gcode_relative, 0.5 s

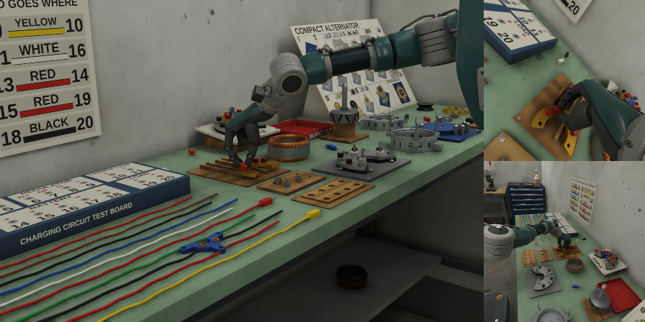R 667 -98 25, 1 0 -100, 97 23 1, 8, tips 14 37 123, 23 58 124, 6 62 125, -10 43 58, -22 41 52. Base. Camera -178 815 368, 66 -71 -27, -74 -67 -4

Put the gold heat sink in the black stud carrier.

G91 G1 X-1.6 Y-2.3 Z28.6 A0.0 B0.0 C0.0 S0.0
M100 (thumb) 0.3 2.5 -2.0
M100 (index) 0.1 -1.2 -0.6
M100 (middle) -0.4 -2.2 -1.1
M100 (ring) 0.1 0.3 -1.2
M100 (little) -0.3 1.0 -0.9
